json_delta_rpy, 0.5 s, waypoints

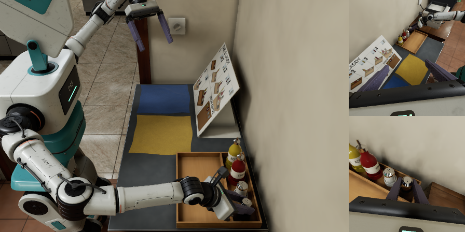R 757 -317 60, 72 27 -64, 35 -94 0, 37. L 449 204 388, 39 -52 -76, -77 -64 5, 128. Base. Camera 534 -893 885, -1 79 -62, 100 1 -1

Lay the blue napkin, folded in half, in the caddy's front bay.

{"right": {"position": {"x": -4.0, "y": -2.0, "z": 4.0}, "rotation": {"roll": -0.1, "pitch": 0.0, "yaw": 0.3}, "grip": 0.37}, "left": {"position": {"x": 2.0, "y": 2.0, "z": -4.0}, "rotation": {"roll": 0.8, "pitch": 0.0, "yaw": -1.0}, "grip": 0.69}, "base": {"forward": -0.5, "left": 0.0, "turn_left": 0.0}}
